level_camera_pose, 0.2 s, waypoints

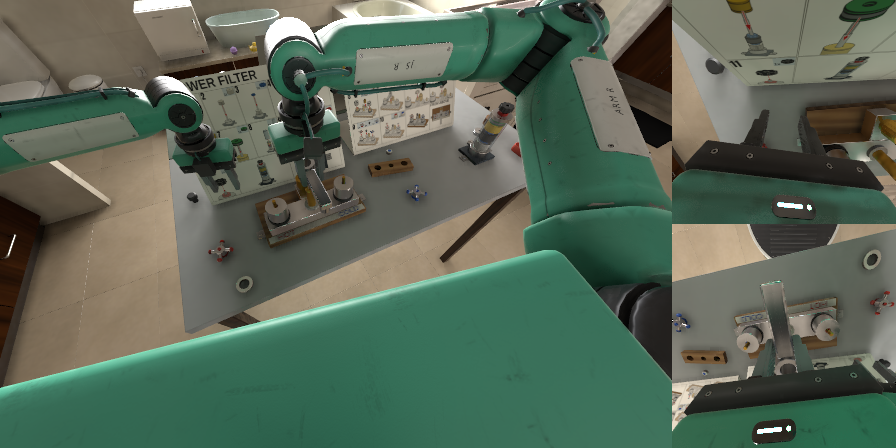R -49 340 328, 1 100 0, -91 1 -41, 26. L -279 430 385, 1 100 1, 99 -1 16, 44. Base. Camera 525, 0 85 53, 100 0 0
R488585332501600500409501459026 L430608346501600501599499516044 B500500500

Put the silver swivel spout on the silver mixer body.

R487588332501600500409501458000 L430607346500600501599499516044
